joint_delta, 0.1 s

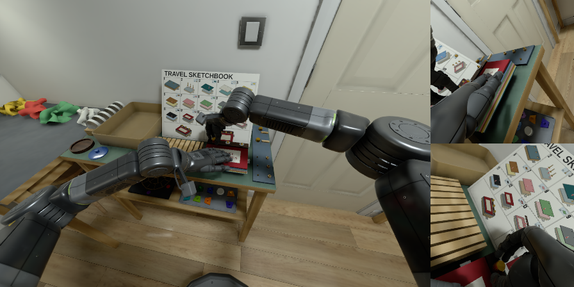R joints 104 17 -90 84 71 -60 43, 601 45 878, 0 5 -100, 86 51 2, 24, tips 15 27 124, 24 66 125, 6 67 126, -10 41 63, -21 39 57. L joints 67 41 -57 126 55 -72 26, 454 55 832, 9 -8 -99, -67 73 -12, 30, tips 56 -104 75, 27 -143 97, 5 -153 102, -18 -145 98, -40 -123 85. Torso joints 171. Base. Head 4 33. Camera 172 7 1256, 73 6 -68, 7 -100 -1

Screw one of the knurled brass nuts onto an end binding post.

R500501500500501500499499t500499500i500500499m500500500r500500503l501500502 L509489488482518473497485t500500500i500500500m501521518r500501501l500501501 B500500500
